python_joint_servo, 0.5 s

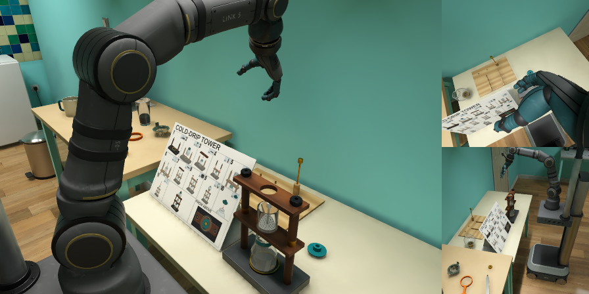R joints 25 10 27 74 12 77 69, 506 69 513, 4 77 -64, 51 -56 -65, 70, tips 13 -2 105, 18 81 106, 4 80 105. Torso joints 569. Base. Camera -50 -440 708, 59 68 -44, 75 -66 -1
arm.servo_j([0.438, 0.172, 0.463, 1.291, 0.207, 1.351, 1.199])
arm.gripper.move(0.070)
arm.move_thumb(0.013, -0.002, 0.105)
arm.move_index(0.018, 0.081, 0.106)
arm.move_middle(0.004, 0.080, 0.105)
torso.move(0.569)
base.move(0.000, 0.000, 0.000)

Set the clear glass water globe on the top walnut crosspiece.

arm.servo_j([0.437, 0.173, 0.463, 1.290, 0.205, 1.351, 1.201])
arm.move_thumb(0.012, -0.002, 0.104)
arm.move_index(0.017, 0.080, 0.106)
base.move(0.076, 0.082, -0.001)
